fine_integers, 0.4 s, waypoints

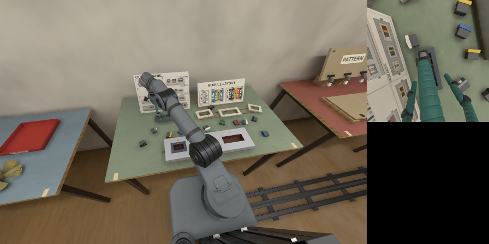R 677 178 71, -1 -26 -96, -89 -44 13, 100. Base. Camera 15 156 761, 62 -11 -78, -17 -99 0
67709,17762,7076,24726,-15177,1903,10008,0,0,0

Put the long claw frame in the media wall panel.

67520,16796,2658,24720,-15176,1902,9925,2,-5,0
